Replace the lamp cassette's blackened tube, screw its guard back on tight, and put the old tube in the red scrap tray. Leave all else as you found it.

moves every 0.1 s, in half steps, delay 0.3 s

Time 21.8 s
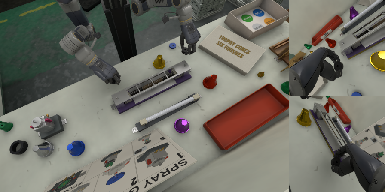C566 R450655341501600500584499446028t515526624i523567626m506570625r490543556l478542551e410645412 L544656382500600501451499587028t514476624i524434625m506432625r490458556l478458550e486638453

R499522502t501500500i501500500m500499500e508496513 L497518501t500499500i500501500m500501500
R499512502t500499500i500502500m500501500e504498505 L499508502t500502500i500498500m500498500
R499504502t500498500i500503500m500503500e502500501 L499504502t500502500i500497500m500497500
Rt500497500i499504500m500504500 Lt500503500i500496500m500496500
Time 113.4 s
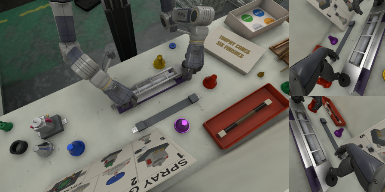C566 R469649308500600500588500453042t519521624i524578625m506578625r490541566l478539559e400634370 L537649344500600500515500599040t508476623i524422625m506421625r490460566l478461559e526643429

R453500523t500494501 L513498555t499505500
R471498546t503498500 L534500543
R493498556 L550500527
R504498544 L544498513
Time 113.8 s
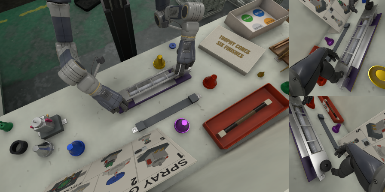C566 R458649306500600500588500453047t511516624i524578625m506578625r490541566l478539559e396634370 L532649353500600500514500599045t518482624i524422625m506421625r490460566l478461559e519644434

R502498521t501500500 L521498505
hold
hold
hold
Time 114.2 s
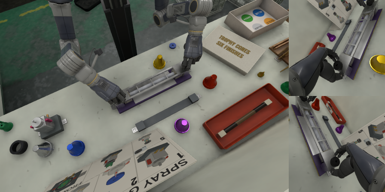C566 R457649315500600500588500453048t514515624i524578625m506578625r490541566l478539559e396638379 L541649358500600500514500599048t516484624i524422625m506421625r490460566l478461559e518645436

hold
hold
R501500503500478500500 L500500500500478500500
R501500503500454500500 L500500500500450500500
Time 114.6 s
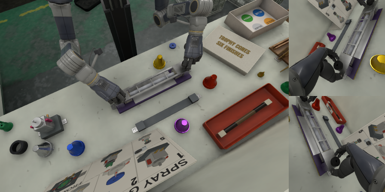C566 R456649315500600500588500453048t515515624i524578625m506578625r490541566l478539559e396638379 L541649358500600500514500599048t516484624i524422625m506421625r490460566l478461559e518644435

R497500501500450500500 L497500501500422500500
R497498501500454500500t500504500i500496500m500496500 L496498502500400500500
R499498502500446500500t500512500i500488500m500488500 L496498502500394500500
R501498503500438500500t500505500i500494500m500494500 L499498502500396500500t499497500i500503500m500503500
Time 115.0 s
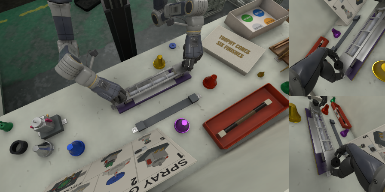C566 R457649315500600500596500473048t515515624i524578625m506578625r490541566l478539559e395637376 L541649357499600500489500599048t516484624i524422625m506421625r490460566l478461559e515645437

R502500501500450500500t501508499m500497499r500500499l501500499 L503498499500406500500t499488500i500512500m500511500
R500500500500468500500t502515496i499495498m500494497r500500497l501501498 L503498499499418497500
R501500503500492500500t503529491i498486496m500486495l501500497 L502498501501440498500t500498500i500501500m501500500
R501498503500516500500t502529490i498485496m500486495r499500497 L498498503500462500500t501493499i499502499m500500499r500500498l501500499e528494466
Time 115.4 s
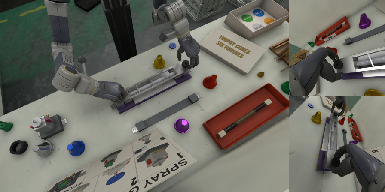C566 R457649315500600500599500517033t515523624i524571625m506571625r490541566l479539559e394630365 L540649357499600500418499557041t515481624i524426625m506425625r490460566l478461559e517645435

R501498506500550500500i499488497r499500497l500500498 L499500504500490500500t503482495i498508497m500506497r500500497l501500497
R501498506498580499500t502528490i499488497m499486495l500500498e501538562 L502500504500514500500t503473491i498514496m499512496
R502498504498594499500r500500497l501501498 L501500506502550501500t502479493i498511497m500509497r500500497
R501498503500598500500l501501498 L501500506501580503500t501477492i498513497m500510497r500500497l500500498
